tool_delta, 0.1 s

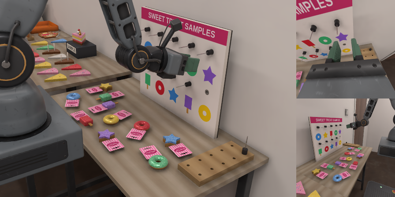R 125 297 862, 83 24 50, 52 -1 -86, 32. Camera 571, 1 43 90, 100 -3 0

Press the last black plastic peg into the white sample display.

R485522500494482498500
